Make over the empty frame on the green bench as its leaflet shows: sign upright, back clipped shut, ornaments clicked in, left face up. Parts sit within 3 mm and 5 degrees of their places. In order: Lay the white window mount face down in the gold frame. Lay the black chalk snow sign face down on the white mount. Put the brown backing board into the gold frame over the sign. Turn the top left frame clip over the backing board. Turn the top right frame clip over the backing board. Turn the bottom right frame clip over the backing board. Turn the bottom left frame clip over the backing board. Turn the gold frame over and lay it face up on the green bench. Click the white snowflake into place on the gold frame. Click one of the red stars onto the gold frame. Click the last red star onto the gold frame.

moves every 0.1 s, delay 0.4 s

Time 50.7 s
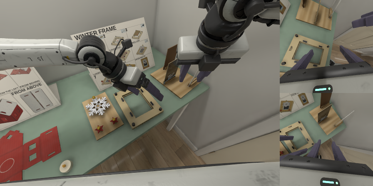C552 R548570322520592535597487479048e609513287 L511591318557581511572457446117e401529289 E496552

R527507536513521498500e490500507
R520507525509514499500
R512506515505507500500
R505504506502503500500
hold
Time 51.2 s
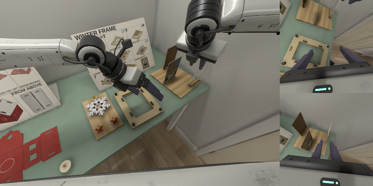C552 R565574347546578543570498429030e604512290 L511591318557581511572457446117e401529289 E496552

R500500500
hold
hold
R502502501
R504505503
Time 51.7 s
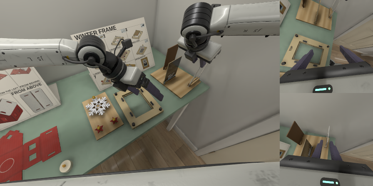C552 R570576352551575542562502422030e603514292 L511591318557581511572457446117e401529289 E496552

R508510504
R511513505
R512515506
R512515506501500500500
R509511505
R506507503
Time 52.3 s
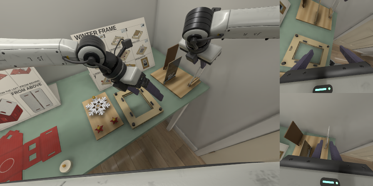C552 R572579354551575543563502422030e604515291 L511591318557581511572457446117e401529289 E496552

hold
R501501500
R500500500500500500470
hold
hold
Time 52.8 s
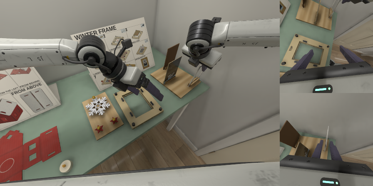C552 R577585356551575543563502422030e607519290 L511591318557581511572457446117e401529289 E496552

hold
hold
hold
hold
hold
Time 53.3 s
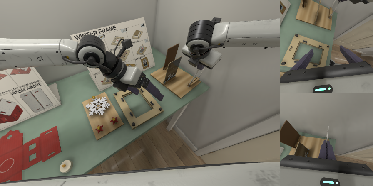C552 R577585356551575543562502422002e607519290 L511591318557581511572457446117e401529289 E496552

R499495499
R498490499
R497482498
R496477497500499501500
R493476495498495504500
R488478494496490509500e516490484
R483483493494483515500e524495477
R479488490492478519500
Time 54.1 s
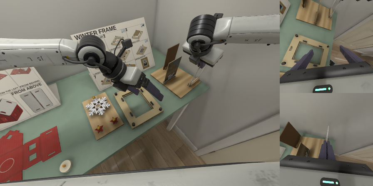C552 R576579355550575543563503422003e607516289 L511591318557581511572457446117e401529289 E496552

R476493487491474522500
R473496486491472524500 L501500498
R471500483491472525500 L502500493
R470503481490472525500 L503499489
R468507478490472525500 L504498486
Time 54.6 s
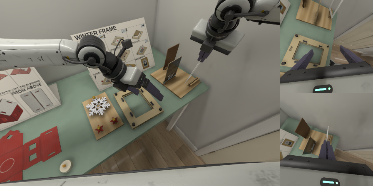C552 R569570352523586545578511439002e617515280 L511592318557581511572457446117e401529289 E496552

R466512475491472524500 L503498486
R465518472491472524500 L502499491
R464522471490473524500 L501500497
R465525472491475523500
R469526473493477520500
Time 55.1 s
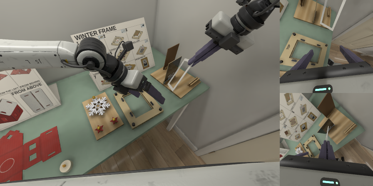C552 R553571342461589525587544479002e627525269 L512591313557581511572457446117e401528289 E496552

R477520479495483514500e489516515
R485513486497489509500
R493506493
hold
R500500500500500500500
